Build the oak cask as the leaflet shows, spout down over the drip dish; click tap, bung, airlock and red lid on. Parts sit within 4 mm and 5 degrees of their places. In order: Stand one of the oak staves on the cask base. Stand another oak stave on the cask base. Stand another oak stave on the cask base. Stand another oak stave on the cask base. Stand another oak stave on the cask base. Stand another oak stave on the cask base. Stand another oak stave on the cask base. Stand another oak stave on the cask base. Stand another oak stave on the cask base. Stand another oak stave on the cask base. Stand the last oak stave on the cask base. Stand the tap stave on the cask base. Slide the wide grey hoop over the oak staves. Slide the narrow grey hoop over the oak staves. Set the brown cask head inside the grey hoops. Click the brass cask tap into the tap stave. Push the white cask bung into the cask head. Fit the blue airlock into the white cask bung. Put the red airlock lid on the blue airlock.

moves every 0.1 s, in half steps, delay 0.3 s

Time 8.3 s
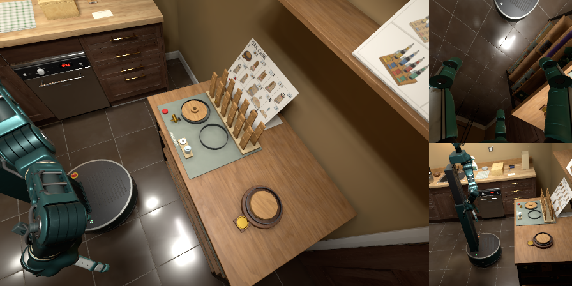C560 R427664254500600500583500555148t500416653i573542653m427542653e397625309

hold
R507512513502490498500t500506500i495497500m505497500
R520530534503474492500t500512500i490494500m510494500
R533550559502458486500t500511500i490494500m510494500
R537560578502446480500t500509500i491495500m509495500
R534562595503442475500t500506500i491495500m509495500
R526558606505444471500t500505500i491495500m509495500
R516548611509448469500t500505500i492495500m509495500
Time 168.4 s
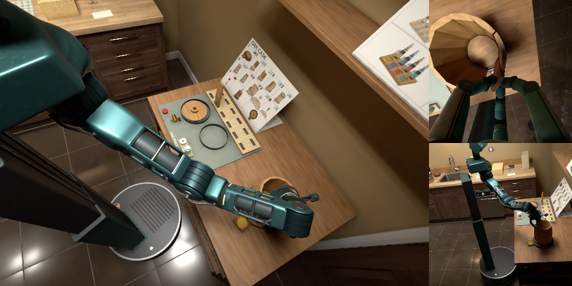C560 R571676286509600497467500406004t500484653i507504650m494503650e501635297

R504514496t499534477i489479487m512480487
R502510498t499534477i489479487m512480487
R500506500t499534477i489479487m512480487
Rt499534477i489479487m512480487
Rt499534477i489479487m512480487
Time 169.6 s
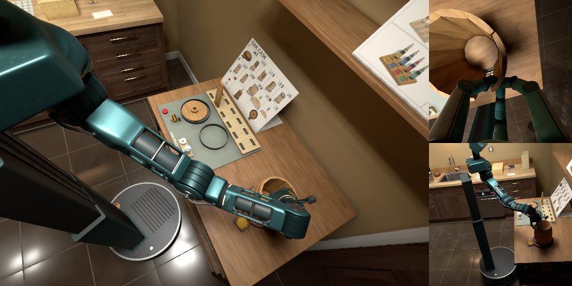C560 R572681285509600497467500406004t500484653i507504650m494503650e501635297

R498500500t499534477i490479488m512480487
R498504500t499534476i490479488m512480487
R500504500t499534476i490479488m512480487
R500504500t499534476i490479488m512480487
Rt499534476i490479488m512480487
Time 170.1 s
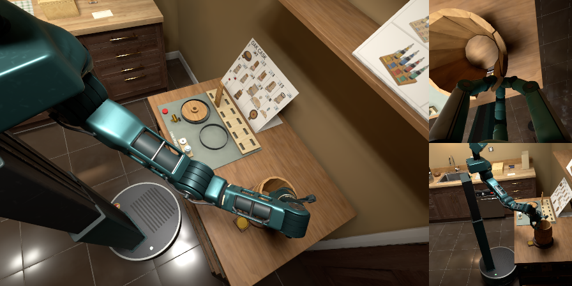C560 R571681286509600497467500406004t500484653i507504650m494503650e501636297

Rt499534477i490479488m512480487
Rt499534477i490479488m512480487
Rt499534477i490479488m512480487
Rt500519490i493491494m508492494
Rt500500499i499500500m501500500
Rt500499500i501500500m499500500
Rt500499500i501501500m498501500
Rt500499500i502501500m498501500
Rt500499500i502501500m497501500
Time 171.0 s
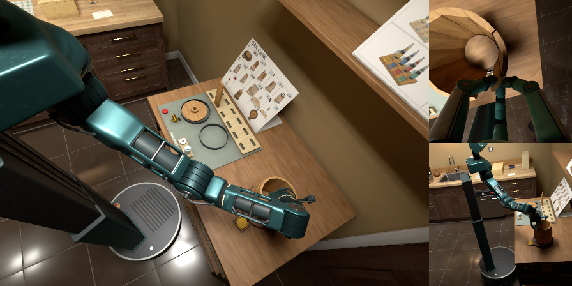C560 R571681286509600497467500406005t500483653i507504650m494503650e501636297

Rt500494499i510506501m489506501
Ri511507501m489506501
Rt500497499i508505502m491505502
Rt500501499
Rt500502500
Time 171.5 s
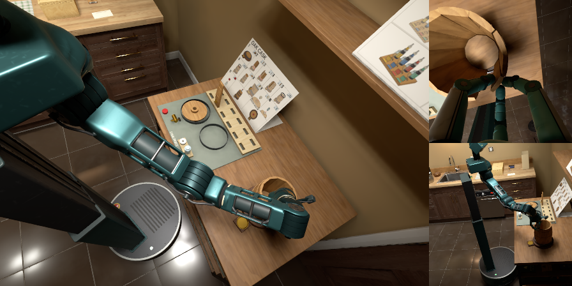C560 R571682286509600497467500406019t500477653i513508651m487507651e500636297

hold
hold
hold
hold
hold
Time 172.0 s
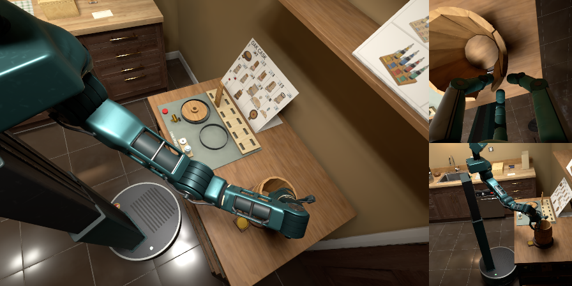C560 R571682286509600497467500406028t500477652i519511653m481511652e500636297

R500496500m499501500
R500482500t500499500i501501500m498501500
R500464504498498498500
R507456513497488492500
R515458527496476484500
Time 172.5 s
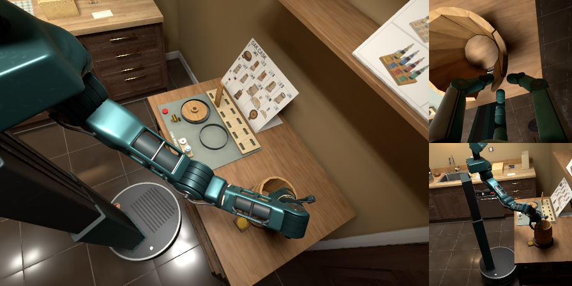C560 R571681286509600497467500406028t500477653i519511653m481511652e501636297

R525468544493464475500
R532482557490454467500
R533494565490448463500
R533498567490444461500
R527502567488444459500
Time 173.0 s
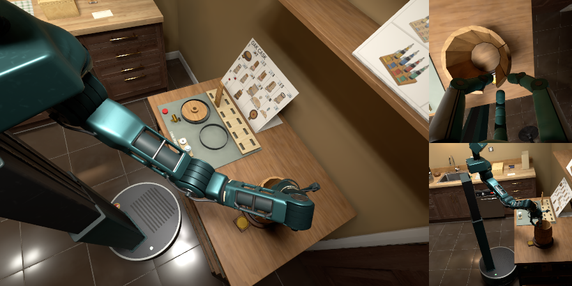C560 R575671292524597496486500401031t500476653i520512653m479512652e501638301

R526504570488446459500
R520506570486446459500
R518506570486444461500
R512510573484444462500
R508510574484444464500
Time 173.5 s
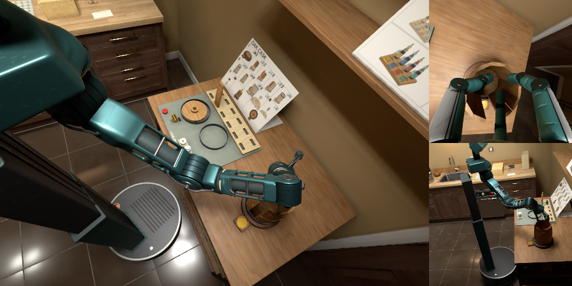C560 R583671308554584505529487405031t500476653i520512653m479512652e499644307

R502512574482442464500
R500510572482442466500
R496510573480442466500
R492510573480442466500
R488510574480442468500
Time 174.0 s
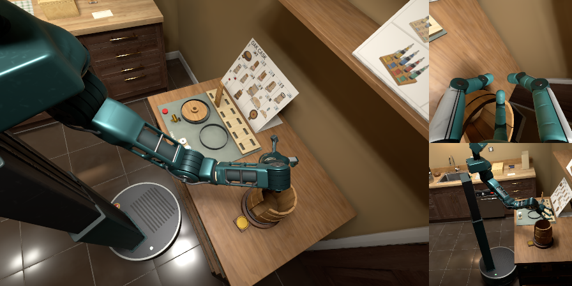C560 R587673328572564527562459433031t500476653i520512653m479512652e496651314

R486506572478442468500
R483504570479442470500
R480504571479440472500
R478502571477440472500
R475502569477440472500
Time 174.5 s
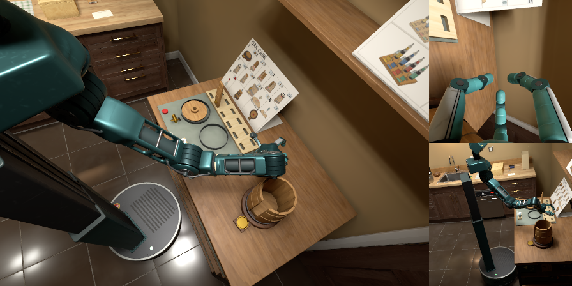C560 R584675348568550554569430479031t500476653i520512653m479512652e495653320

R471500570477440472500
R469498570477440474500
R467498568477440474500
R467496568477438476500
R463496566477438476500
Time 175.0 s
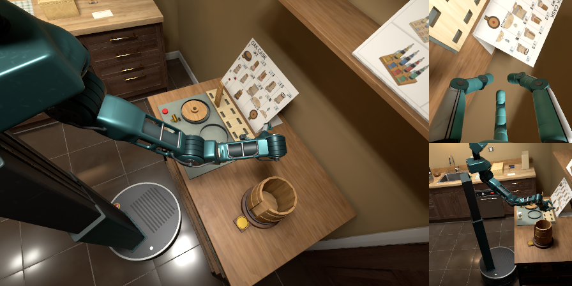C560 R577676368541549577543415531031t500476653i520512653m479512652e497650330

R463494566477440476500
R461496567477440474500
R461494567477440474500
R461494567479440474500
R459494567479438474500
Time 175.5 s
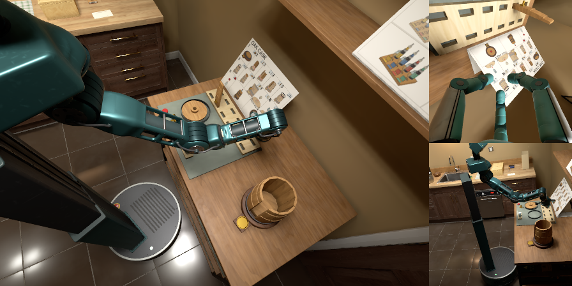C560 R568675384512559580503419559031t500476653i520512653m479512652e499647338

R459494565479438474500
R459494563479440474500
R459494565479440474500
R457494563481440474500
R455494563481440472500
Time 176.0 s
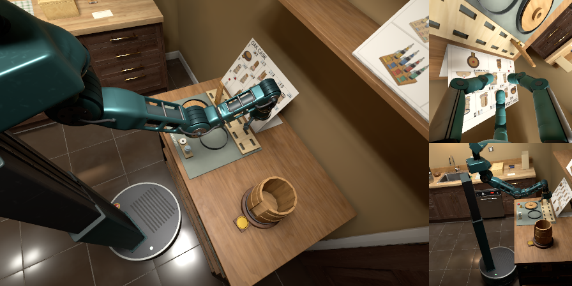C560 R555674403484575564447439559031t500476653i520512653m479512652e497643355

R455496563481440472500
R455496563481440472500
R454496561481440472500
R454500559481440472500
R454504559481440472500
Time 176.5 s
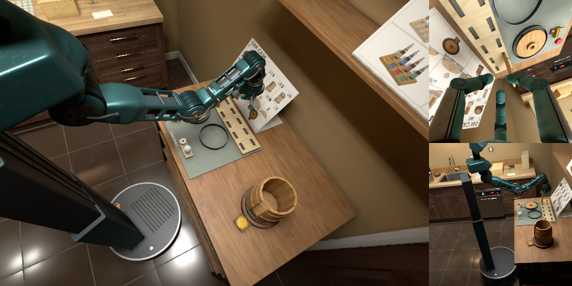C560 R545673417476589540413463531031t500476653i520512653m479512652e492642366

R454508557481442472500
R456512555483444472500
R461520547485452475500
R470528537488462481500
R482534522493476487500
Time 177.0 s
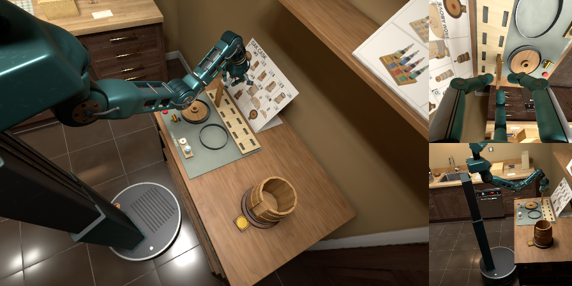C560 R533674432486598512402488483031t500476653i520512653m479512652e482642379

R491536511497488492500
R496534502500496498500
R500528500
R500520500
R500512500
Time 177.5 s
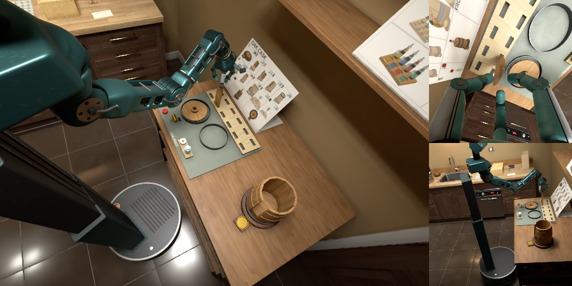C560 R527681440500600500410500456031t500476653i520512653m479512652e473646382

hold
hold
hold
R500500500
hold
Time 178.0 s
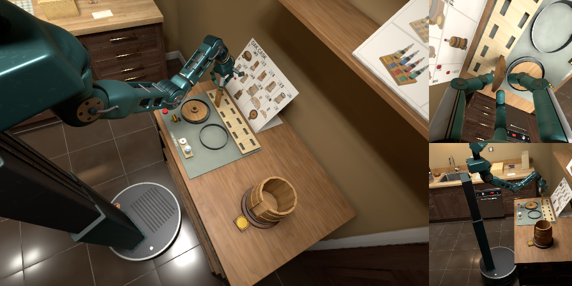C560 R527686440500600500411500455031t500476653i520512653m479512652e473648381

hold
Rt500505500i495497500m504498500
hold
Rt500505500m504498500
Rt500505500i495497500m504497500
Rt500505500i495497500m504498500
Rt500505500i495497500m504497500
Rt500505500i495497500m505497500
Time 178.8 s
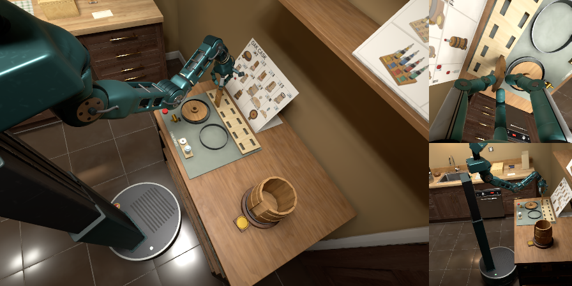C560 R527686440500600500411500455020t500482653i515509653m484510653e473648381

Rt500501499i498499499m501499499
Rt500511494i486492491m512493492
Rt500521487i475486481m523487483
Rt500528483i469482474m529483477
Rt500528482i473484478m524486481
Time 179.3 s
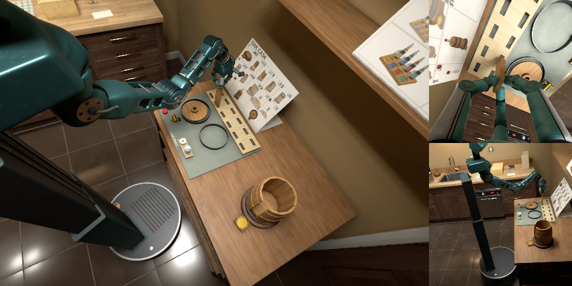C560 R527686440500600500411500455013t500485653i512507654m487508653e473648382

Rt500529482i477486481m520487484
Ri478486482m520487485
Ri478485482m519487485
Ri478485482m519487485
Ri479485482m519486485
R500490500i479484481m518486485
R500476500t500530481i479484482m518486485
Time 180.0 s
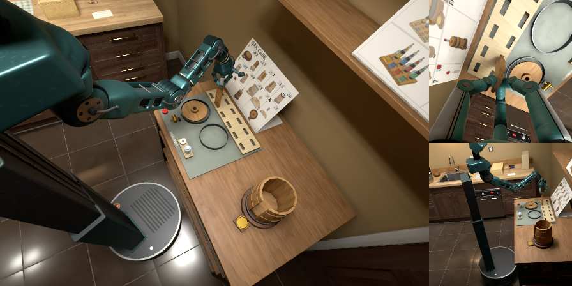C560 R527686440500600500411500455004t500484653i506504650m493504649e473648381

R502462496500502500500i480483482m518485485
R507456489504508502500i480483482m517485485
R515458474511520505500i480483482m517485486
R525462455517536510500i481482482m517485486
R535470434524548516500i481482482m516484486
R540476421528556517500t500530480i481482482m516484486
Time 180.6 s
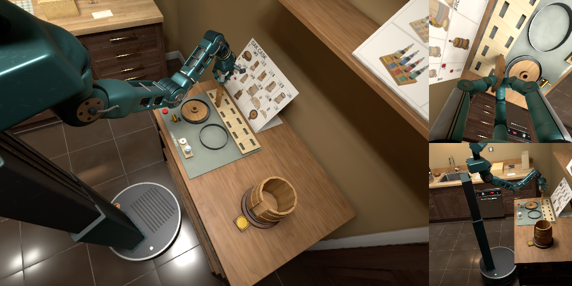C560 R528678438499600503409500459004t500484653i506504650m493504649e475646381

R537486415530560519500i481482482m515484486
R533492418530560519500i482482483m515484487
R531496416530560519500t500531480i482481483m515484487
R527498417530560519500i482481483m514484487
R525500417532558521500i483481483m514484487
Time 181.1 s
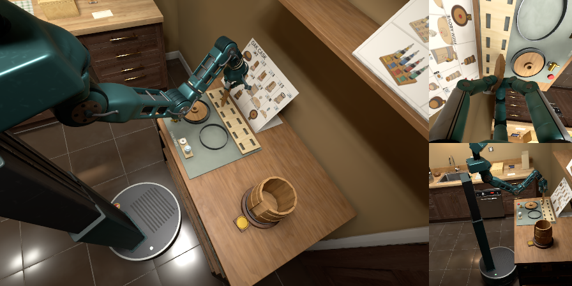C560 R536672421493596529400491504004t500484653i506504650m494504649e481652368

R523504419534558520500i483481484m514484488
R519504419534558520500i483481484m513484488
R515506420534558520500t500531479i484481484m513484488
R512506422536556518500i484481484m512484488
R508506425536556518500i484481484m512484488
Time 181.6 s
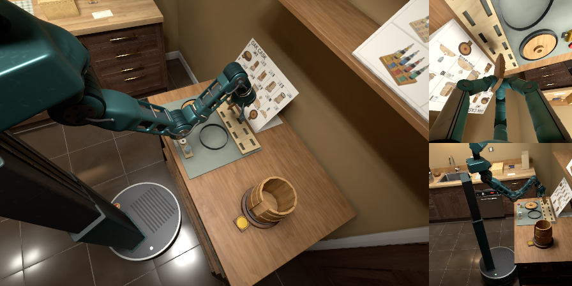C560 R543671402499583555416469544004t500484653i506504650m493504649e483659354

R506506427538556520500i484480485m512483489
R506506429539554522500i485480485m511483489
R505506433538554520500i485480485m511483489
R501504436540554520500t500532479i485480485m511483490
R499502438540554520500i486480485m510483490
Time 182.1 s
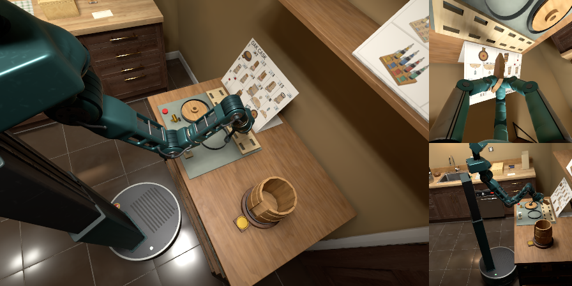C560 R547672383521563575453439564004t500484653i506504650m493504649e477667339

R497500440541552522500t500532478i486480485m510483490
R498498442543550522500i486480485m509483490
R498496444545550521500i487479485m509483490
R498492446545550523500i487479486m509483490
R498490446543550524500i487479486m508483491
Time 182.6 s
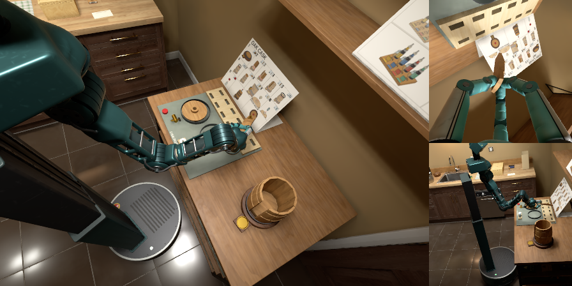C560 R548673364552539576500411546004t500484652i506504650m493504649e464675327

R498486446545550523500i487479486m508483491
R498482446545548523500i488479486m508482491
R498480446547548523500i488479486m507482491
R498476444547548523500i488479486m507482491
R500474442547548525500t500532477i488479486m507482491
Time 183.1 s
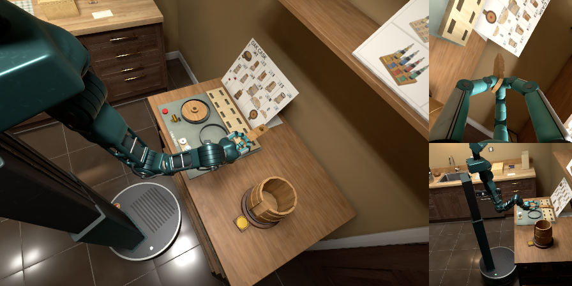C560 R548670351575526561529404505004t500484652i506504650m493504649e457677324

R501468437547546525500i488479486m507482491
R501466436547546523500i488479486m507482491
R501462432547546523500i488479486m507482491
R500460428547548523500i488479486m507482491
R502456423545548525500i488479487m507482492
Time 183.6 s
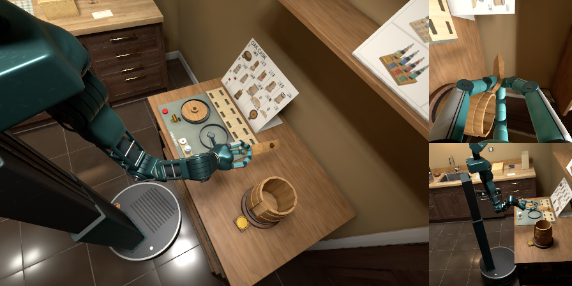C560 R548664335590525535540422452004t500484652i506504650m493504649e454678321

R502454421545548523500i488479487m507482492
R503452417543548524500i488479487m507482492
R503454415543550524500i488479487m507482492
R505456415541550524500i488479487m507482492
R505462417539552526500i488479486m507482491
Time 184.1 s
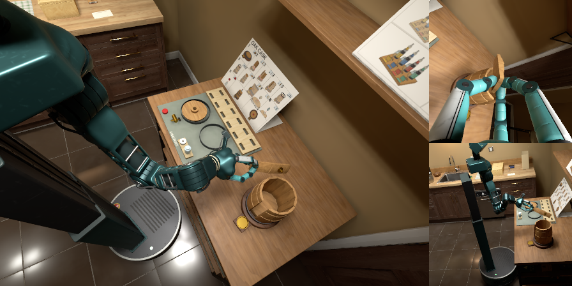C560 R549653315593536507524458413004t500484652i506504650m493504649e461675314

R509470419537554528500i488479486m507482491
R512484428537554530500i488479487m507482492
R513500438536552532500i488479487m507482492
R513520452534548535500i488479487m507482492
R514538466534546539500i488479486m507482491
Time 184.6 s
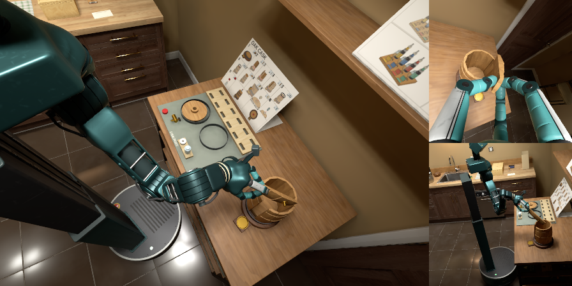C560 R550643292579559484485493401004t500484652i506504650m493504649e473665301

R516554480535544542500i488479486m507482491
R517566494533540547500i488479486m507482491
R521576508529534549500i488479487m507482492
R524582519527530549500i488479487m507482492
R523576526525524542500i488479487m507482492
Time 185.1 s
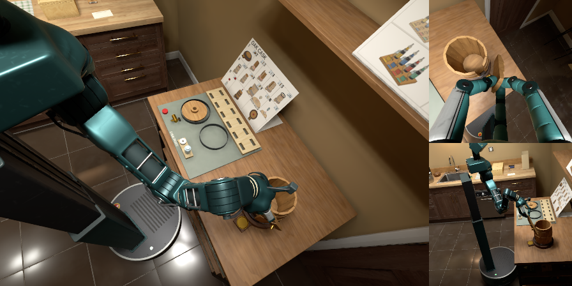C560 R553651280545587480443511418004t500484652i506504650m493504649e484656297

R519560526517518528500i488479486m507482491
R514540521512512517500i488479486m507482491
R507522513507506507500i488479486m507482491
R503510506504502502500i488479487m507482492
R500504502i488479487m507482492
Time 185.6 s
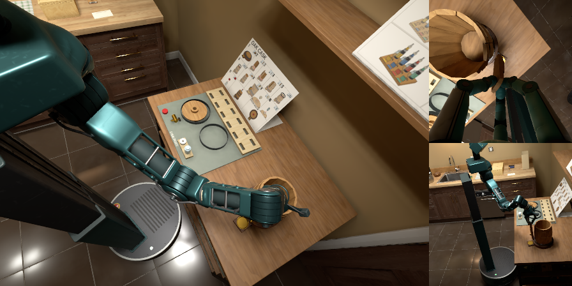C560 R558672286502600497422500438004t500484652i506504650m493504649e492649300

R500502500500500500500i488479486m507482491
Ri488479486m507482491
Ri488479486m507482491
Ri488479487m507482492
Ri488479487m507482492
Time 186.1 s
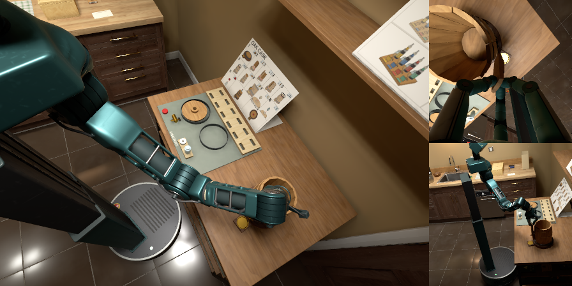C560 R558674287500600500420500439004t500484652i506504650m493504649e492649300

Ri488479486m507482491
Ri488479486m507482491
R504498504498502502500i488479486m507482491
R511498511497502506500i488479486m507482491
R518500514497502506500i488479486m507482491
R520502516500500502500i488479487m507482492
R518504514502500498500i488479487m507482492
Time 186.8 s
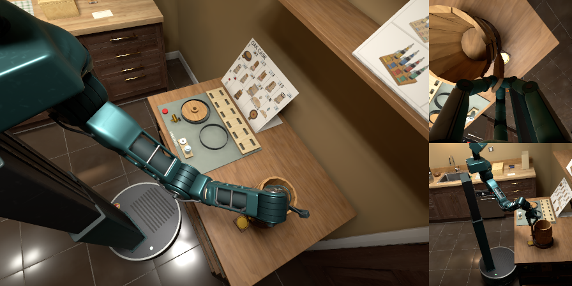C560 R559674287499600499420498440004t500484652i506504650m493504649e493649300

R513504511i488479486m507482491
R509504507i488479486m507482491
R504506504500500498500i488479486m507482491
R502508502i488479486m507482491
R500512502i488479486m507482491
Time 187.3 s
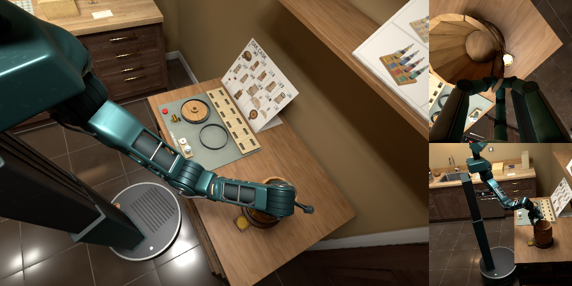C560 R563675291497600499420497440004t500484652i506504650m493504649e496646302

R500516502i488479486m507482491
R502518504498500502500i488479486m507482491
R502518504498500504500i488479487m507482492
R504516502498500502500i488479487m507482492
R502514500i488479486m507482491
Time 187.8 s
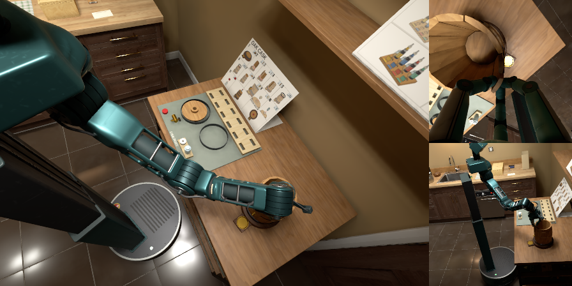C560 R564678291498600499420497440004t500484652i506504650m493504649e495647303

R500508502498500500500i488479486m507482491
Ri488479486m507482491
R500500500i488479487m507482492
Ri488479487m507482492
Ri488479486m507482491
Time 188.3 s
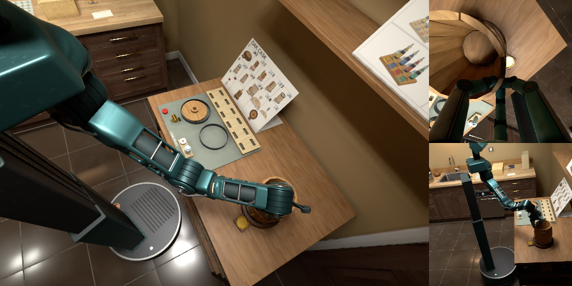C560 R564682292496600497420495440004t500484652i506504650m493504649e495648304

Ri488479486m507482491
Rt500518490i492492494m505493496
Rt500501500i499500500m501500500
Rt500499500i501500500m499500500
Rt500499500i501501500m498501500
Rt500499499i502501500m498501500
Rt500499499i502501500m497502500
Rt500495499i510506501m491505502
Rt500494499i513507501m491505502
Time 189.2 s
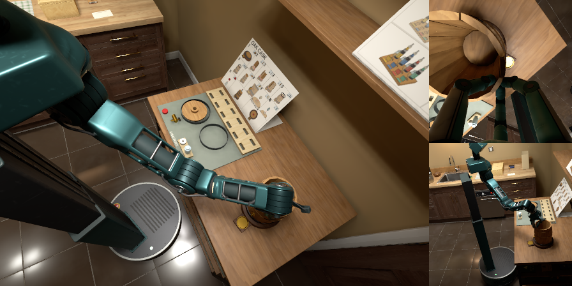C560 R564681291496600497420495440009t500481653i508504650m492505649e495648304

Rt500497500i510506501m492504502
Rt500501500i504503501
Rt500502501m498501501
Ri500500501
hold
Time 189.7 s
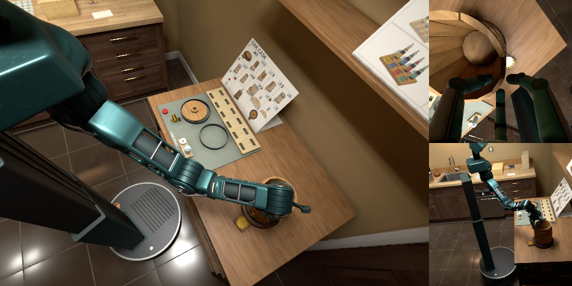C560 R564682291496600497420495440028t500476652i519511651m482510651e495648304

Rm499500500
hold
R498490500t500495500i505503500m495503500
R498470500t500489500i509505500m490506500
R497454512502498500500t500484500i514508500m486508500
R492448533504492500500t500483500i516509500m484509500
R481458564506484499500t500482500i516509500m484509500
R472474596508478499500t500482500i516509500m484509500
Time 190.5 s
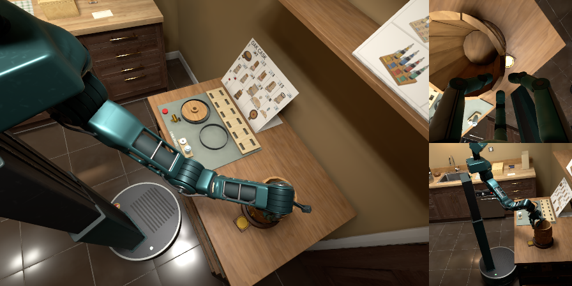C560 R564678292496600497420495440042t500470653i525515652m475515652e496646304

R464494615510472499500t500482500i516509500m483510500
R461508621512470499500t500482500i517510500m483510500
R459522619512470501500t500482500i517510500m483510500
R458532617512470501500t500484500i516509500m484509500
R456540613510468503500t500482499i516509499m484509500
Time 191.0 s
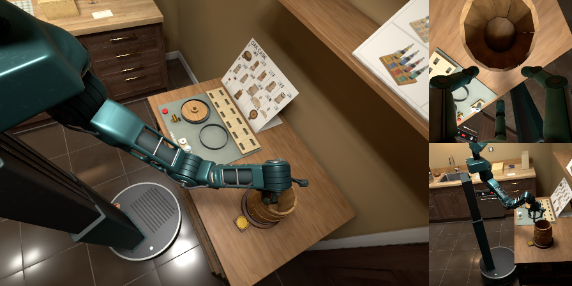C560 R559670310497600502430500429092t500444653i547527653m453527653e495650310

R454544612508466503500t500489499
R452546612508466503500
R452546610506466503500t500498500
R449546608504468504500t500499500
R447548606504470504500
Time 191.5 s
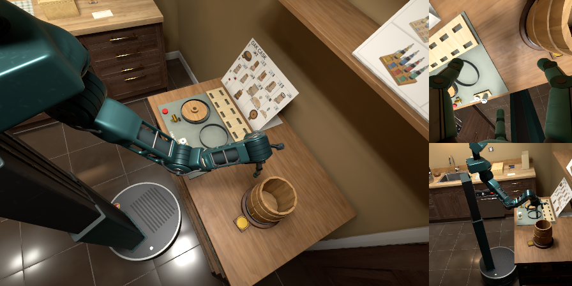C560 R547679341495599510453506412148t500417652i572541652m428542653e488660323

R445546607504470502500
R443546607502470500500
R443544605500472498500
R441544605500472498500
R439544605498474498500
